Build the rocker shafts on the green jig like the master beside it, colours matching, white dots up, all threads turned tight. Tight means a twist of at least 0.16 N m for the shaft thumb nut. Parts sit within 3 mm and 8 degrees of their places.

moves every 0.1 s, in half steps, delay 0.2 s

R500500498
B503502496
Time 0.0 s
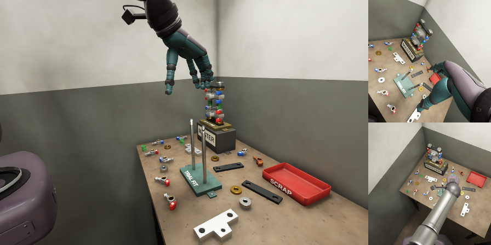C518 R500513362500600500569500572096t515488623i521606624m504606625r487607622l472604602e407432306

B510509486
B521517472
R499500506 B531525459
B540531449
B545535441
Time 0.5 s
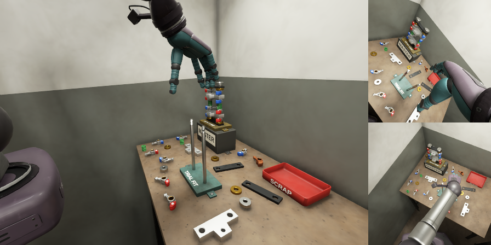C518 R505513363500600500573500568096t515488623i521606624m504606625r487607622l472604602e408432312

B548537437
B549537436
B547535438
B542532443
B536528452
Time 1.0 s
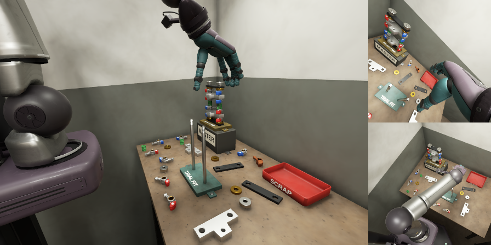C518 R522513370500600500587500549096t515488623i521606624m504606625r487607622l472604602e416432340

B527522464
B517514476
B507506490
hold
hold
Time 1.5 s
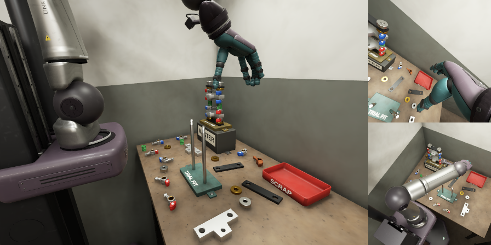C518 R535513371500600500593500536096t515488623i521606624m504606625r487607622l472604602e426432359

hold
hold
hold
hold
hold
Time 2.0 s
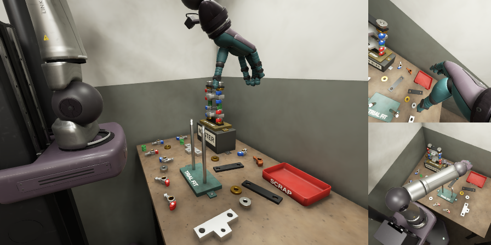C518 R534513370500600500593500536096t515488623i521606624m504606625r487607622l472604602e427432359

R498498498
R498492498e500492500
R498480500e500480500
R500468500e500468500
R500456500e500456500
R500444498e498450500
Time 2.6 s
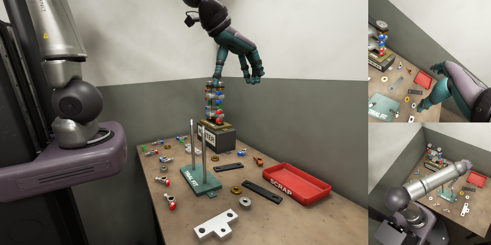C518 R534511371500600500593500536096t515488623i521606624m504606625r487607622l472604602e426431359

R498432498e496446499
R498434498e496444499
R498436500e498444500
R498444500e500444500
R498444500e500444500
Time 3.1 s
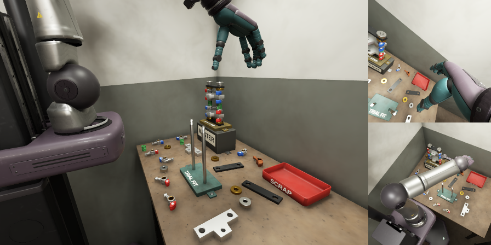C518 R534500370500600500593500536096t515488623i521606624m504606625r487607622l472604602e426421359

R498444498e500444500
R498446498e502444500
R498444498e500444500
R498446500e502444500
R500442500e500444500
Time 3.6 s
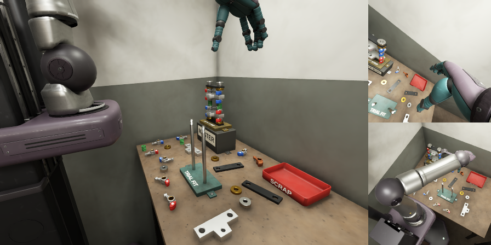C518 R534488371500600500593500536096t515488623i521606624m504606625r487607622l472604602e426410359

R500444498e500444500
R500444498e500444500
R498444498e500444500
R498442500e500444500
R498444500e500444500
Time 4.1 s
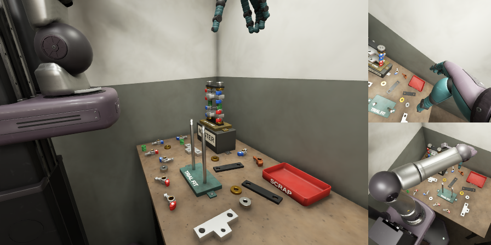C518 R534477371500600500593500536096t515488623i521606624m504606625r487607622l472604602e426399359

R498444500e500444500
R498446498e500444500
R498444498e500444500
R498442498e500444500
R498444500e500444500
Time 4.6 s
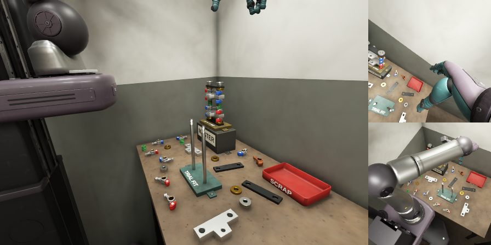C518 R534466371500600500593500536096t515488623i521606624m504606625r487607622l472604602e426388359

R498448500e502444500
R498458498e506446501
R500470498e506458501
hold
hold
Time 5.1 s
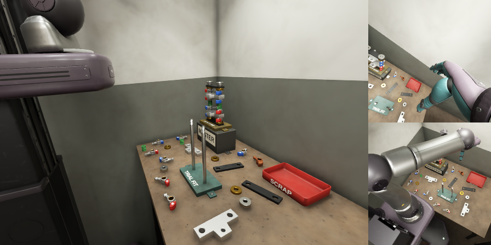C518 R534456371500600500593500536096t515488623i521606624m504606625r487607622l472604602e426377359

hold
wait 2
Ri499500500m500491500r500498500
Ri497500500m500470494r500475500l501490505
Ri495500500m501447474r501445484l504460505
Ri495500500m502449453r502441459l507438484
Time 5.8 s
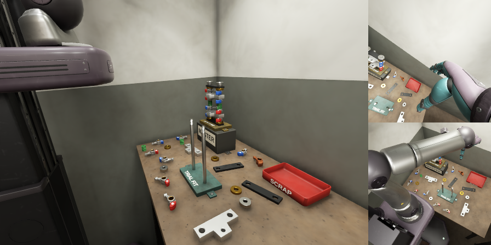C518 R534455371500600500593500536096t515488623i521606624m504604625r487606622l472604602e427374359

Rm502470457r503461446l506448457
Rr502487462l503475456
Rl500497475
Rm500499498r500500495l500500493
Rl501500498
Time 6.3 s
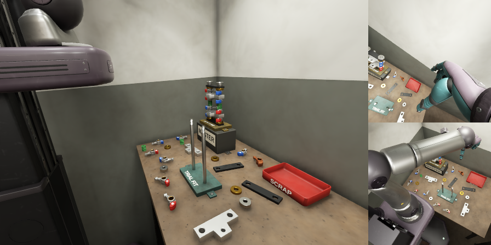C518 R534455371500600500593500536072t515488623i515605624m506544577r490540571l479538570e427374359

Rl501500498
R500502500
R507512505502504500500l500500498
R522528516506512499500
R535550531512520500500
R549574541516528501500l500500499
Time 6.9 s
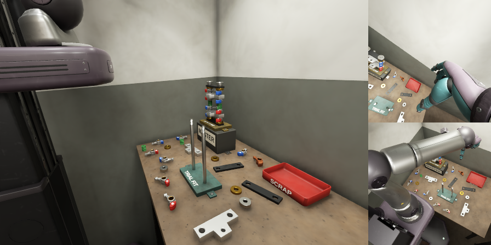C518 R535455371500600500593500536072t515488623i515605624m506543575r490540566l479539561e427374359

R558596551520536502500
R561616558522542500500
R556632559525550498500
R549644556525554498500
R536650549525556498500
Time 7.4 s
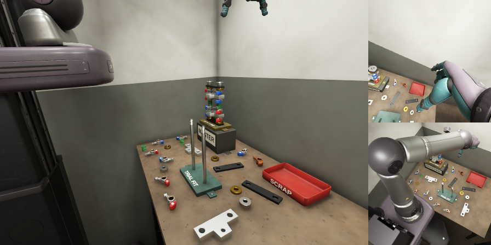C518 R544470380500599511599498517072t515488623i515605624m506543575r490540566l479539560e442375363

R521650540523556498500
R509644530521556498500e612554534
R496630520517552497500e599554536
R490612512515544497500e585552536
R487590506511536496500e568546530
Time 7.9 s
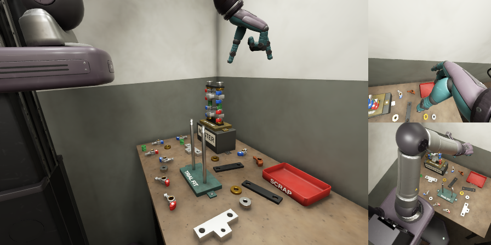C518 R552499390507596526598498479072t515488623i515605624m506543575r490540566l479539560e466382370

R486568501507528497500e551538523
R490542500e532526516
Re517514509
R496506497
hold
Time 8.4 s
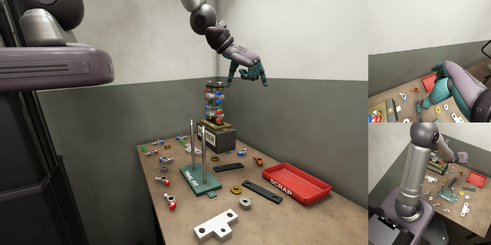C518 R551517392516594530590499456072t515488623i515605624m506543575r490540566l479539560e479391375

hold
R498500498
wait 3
R496498497
hold
hold
R498498498
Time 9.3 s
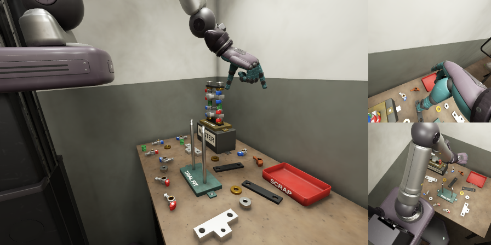C518 R550518392516594530589499455072t515488623i515605624m506543575r490540566l479539560e480391376

hold
R498498498
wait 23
R485510495500506500500t500510501i500484501
R473526493498512500500t500512501i500483498
R463562491495522503500t500513501i500485496
R461596491491532504500t500510497i501486483
R463624493490540508500t500511491i501488485
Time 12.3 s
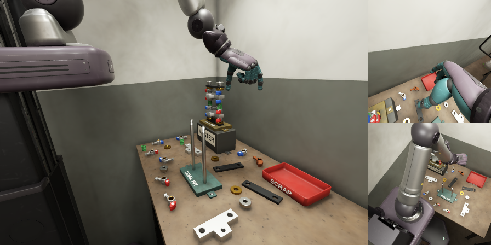C518 R549519392517594529588499453057t515496624i515592625m506543575r490540566l479539560e480392377

R465640494488546508500t501513483i501492489
R465646494488550510500
R467646494488552510500t499505496i500498499
R470642497490554512500t499509500i501490497m500500497r500500498l500501498
R474638499489556514500t499502499i500498499m500500499r500501500l500501500
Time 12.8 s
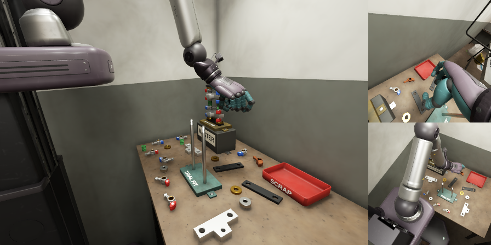C518 R542543390519597518573499431030t516515610i516576608m506543575r490540566l479539560e491409392

R479630506491560517500t501508496i501493498m500500498r500500499l500501498
R484620509491562519500t501498497i499506502m500500501r500500501l501500501
R488612512495556517500t501498498
R490604512497546516500r500500501
R493586507498532510500m500500501
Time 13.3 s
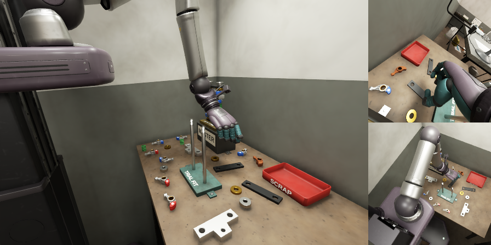C518 R538570390514599504541498409020t516522607i517569606m506543573r490540565l478540559e502434401

R495564503499518506500
R498538502
hold
hold
hold
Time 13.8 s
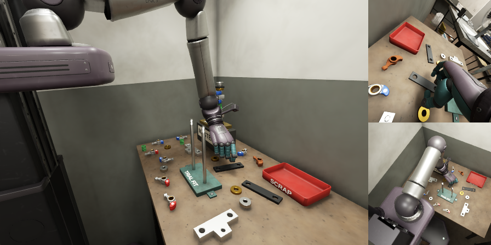C518 R537587392507600500520499402026t517518606i516575608m506543574r490540566l479539560e507452399

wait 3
R499500496
R499504494
R499508492
R502512490
R502512490
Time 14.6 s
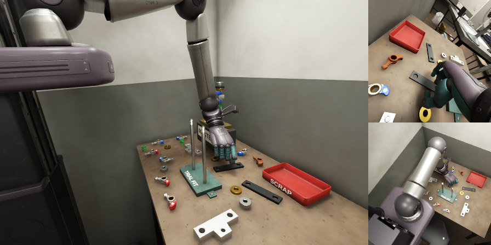C518 R537588392507600500520499402026t517518606i516575608m506543574r490540566l479539560e507453399

R500512490
R500512490
R500512490
R499514492
R499514494
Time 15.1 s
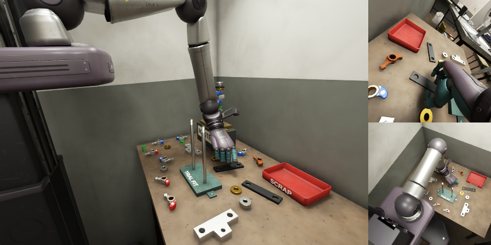C518 R537590390507600500520499402026t517518606i516575608m506543574r490540566l479539560e508455398

R501514496
R501514496
R499514496
R498514498
R498514498
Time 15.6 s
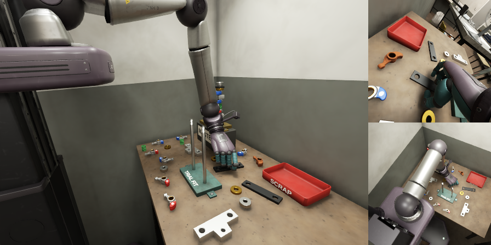C518 R537594390507600500520499402026t517518606i516575608m506543574r490540566l479539560e508458398

R500514498
R498514498
R498514498
R498498498
hold
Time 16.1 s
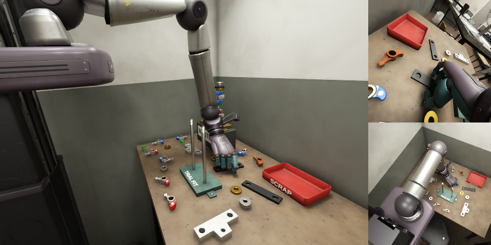C518 R537596390508600500520499402026t516519606i516576608m506543574r490540566l479539560e508461398

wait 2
Rt500500501
hold
Rt501510500i501489500
R498500498t501512500i501488500
Ri502488500
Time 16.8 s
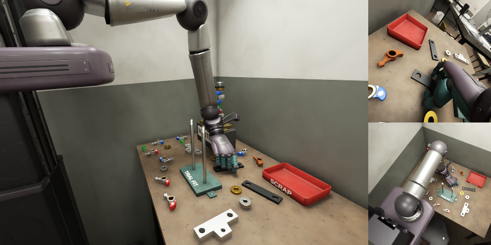C518 R537596390507600500520499402026t516518607i516575608m506543574r490540566l479539560e508460398

Ri500500499
Rt499495499i500497498
R498502498t500502497i502491495m500500497r500500498l500500498
Rt500508495i503484492r500500497
Rt501513495i503485493m500500497l500500497
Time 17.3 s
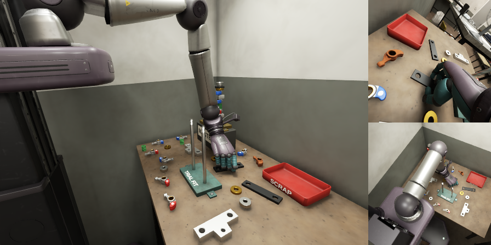C518 R537596389507600500520499402014t517525606i518565607m506543574r490540566l479539559e508461398

Rt502515494i503483492m500500497r500500497
Rt501516493i503482492m500500497r500500497l501500497
Rm500500497r500500497
Rm500500497r500500497l501501498
Rm500500497r500500497l500500498
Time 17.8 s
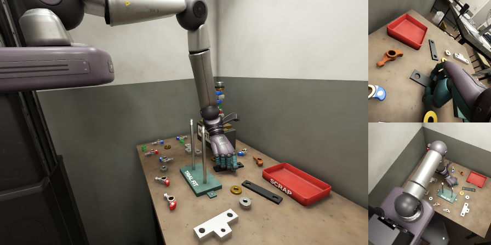C518 R537596389508600500520499402013t518526607i518564608m506543569r490540561l479539556e508460398

hold
Rm500500497r500501498l500500498
hold
hold
R498488498m500501499r499501499l500501499
R499476496500502500500
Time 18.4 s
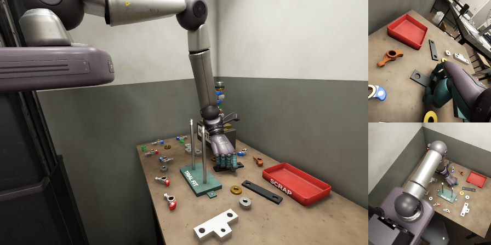C518 R537596389508600500520499402013t517526607i518564608m506544564r491541557l479540552e508460398

R494458489500508500500
R492446478500518500500t501516492m500501499r500501499l500501499
R486450465500534500500
R485464457500550500500
R486488465500560500500
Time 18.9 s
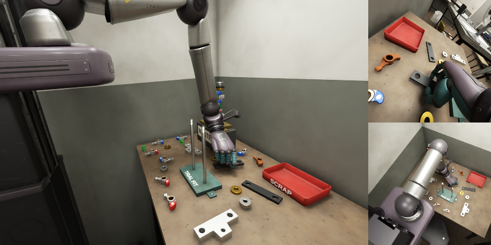C518 R537590388508600500514498401013t517526607i518564609m506545563r490542556l478541551e509454395

R489510480500562500500
R492530490502554502500
R492544497502542502500
R496544499500528500500
R496538499500514500500
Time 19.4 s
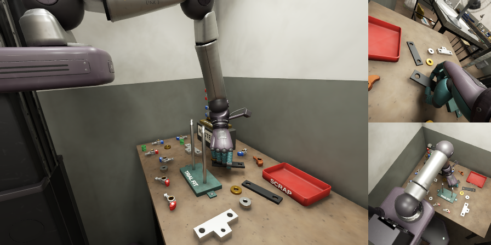C518 R535589382507600497480498402013t517526607i518564609m506545562r490542556l478542551e512456388

R498524500500506500500
hold
hold
hold
hold
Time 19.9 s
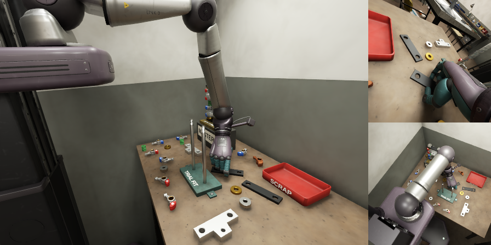C518 R534595383506600496468498405013t518526608i518564609m506545562r490542556l478542551e513464386

R498498498
hold
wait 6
Rt501512495i502487494r500501500
R498502500t500503499i500496499r500501500
Rt500499500i500501500r500499500
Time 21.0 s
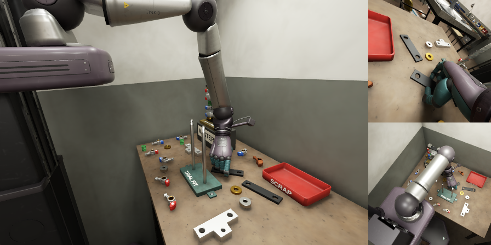C518 R534595382506600496468498405013t518526608i518564609m506545562r490542556l478542551e513464386

R498504500t499496500i500504500r500499500
Rt499494500i500507500m500500501
Rt498490500i499512499m500499505r500499502l500499501
Rt497489500i498512499m500499506r500499506l500498505
Rt497490499i498510498m500500506r500499505l500499504
